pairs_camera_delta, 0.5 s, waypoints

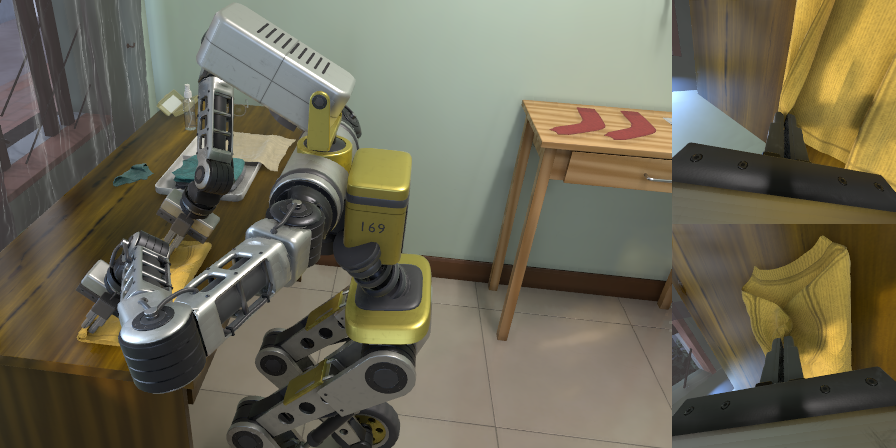R -353 48 1222, -57 66 49, 81 55 19, 3. L -436 178 1037, -62 62 48, 77 60 22, 3. Base. Camera 1484, 5 -86 -51

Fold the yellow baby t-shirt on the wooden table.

R: position x=+4 y=+14 z=+8 rotation rx=+0.5 ry=-1.5 rz=+2.6 grip=-2 | L: position x=+1 y=+5 z=+2 rotation rx=+0.6 ry=-1.8 rz=+2.9 grip=-1 | base forward=+0 left=+0 turn_left=+0.0
